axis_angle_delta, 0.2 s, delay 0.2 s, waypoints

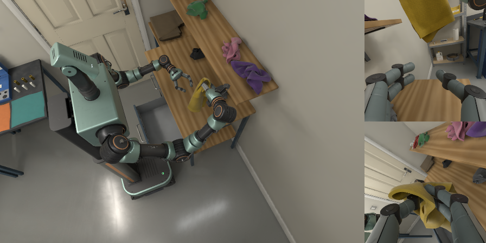R 555 -62 1306, 8 92 -38, 61 -35 -71, 0, tips 0 -7 146, 12 6 147, -12 9 147. L 519 133 1051, 30 -94 -17, -92 -24 -30, 37, tips 0 27 145, 12 -26 147, -12 -27 147. Base. Camera 277 -608 2148, 10 43 -90, 93 -35 -6

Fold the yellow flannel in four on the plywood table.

right position: 0.1 0.0 0.1; rotation: 0.08 0.93 -0.37 16.1; thumb: 0.0 2.2 -1.2; index: 0.0 -1.9 -0.9; middle: 0.0 -1.8 -0.8
left position: 0.0 0.0 0.0; gripper: 3.7; thumb: 0.0 0.0 0.0; index: 0.0 0.0 0.0; middle: 0.0 0.0 0.0
base: 0.0 0.0 0.0
